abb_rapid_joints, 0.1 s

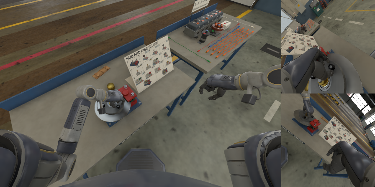R joints 96 86 -89 113 106 -60 -33, 380 -309 312, 0 0 -100, 71 71 0, 16, tips 15 25 124, 15 69 125, 6 44 74, -10 40 66, -22 39 59. L joints 70 20 -77 101 48 -80 -48, 416 136 134, 0 0 -100, -49 87 0, 16, tips 14 -24 125, 15 -68 126, 7 -44 74, -10 -40 66, -21 -39 60. Torso joints 729. Base. Head 0 57. Camera 102 0 756, 54 0 -84, 0 -100 0
T_ROB_R: MoveAbsJ [96.2,85.9,-89.5,113.1,105.5,-60.0,-33.0], vmax, fine, tool0;
T_ROB_R: g_MoveTo 16.4;
T_ROB_R: Set_thumb [14.6,24.7,124.0];
T_ROB_R: Set_index [15.3,68.6,125.4];
T_ROB_R: Set_middle [6.4,43.6,74.2];
T_ROB_R: Set_ring [-9.8,40.4,65.7];
T_ROB_R: Set_little [-21.7,38.9,59.4];
T_ROB_L: MoveAbsJ [70.2,19.9,-77.4,101.3,47.8,-79.9,-47.8], vmax, fine, tool0;
T_ROB_L: g_MoveTo 16.5;
T_ROB_L: Set_thumb [13.8,-24.5,124.6];
T_ROB_L: Set_index [15.5,-68.4,125.6];
T_ROB_L: Set_middle [6.6,-43.5,73.7];
T_ROB_L: Set_ring [-9.8,-40.4,66.1];
T_ROB_L: Set_little [-21.4,-38.8,59.5];
Set_torso [728.8];
Set_base [0.0,0.0,0.0];
Set_head [0.1,57.3];

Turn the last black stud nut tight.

T_ROB_R: MoveAbsJ [96.1,86.0,-89.4,113.1,105.6,-60.0,-33.0], vmax, fine, tool0;
T_ROB_R: g_MoveTo 16.3;
T_ROB_R: Set_thumb [14.7,24.6,124.0];
T_ROB_R: Set_index [15.2,68.4,125.3];
T_ROB_R: Set_middle [6.3,43.7,74.4];
T_ROB_R: Set_ring [-9.9,40.1,65.4];
T_ROB_R: Set_little [-21.0,39.6,58.6];
T_ROB_L: MoveAbsJ [81.0,9.6,-83.5,106.7,34.1,-79.1,-39.9], vmax, fine, tool0;
T_ROB_L: g_MoveTo 16.0;
T_ROB_L: Set_thumb [14.9,-24.9,124.5];
T_ROB_L: Set_index [15.4,-68.5,125.6];
T_ROB_L: Set_middle [6.6,-43.2,72.9];
T_ROB_L: Set_ring [-9.8,-40.6,66.2];
T_ROB_L: Set_little [-21.2,-38.8,59.5];
Set_base [0.0,-0.1,0.0];
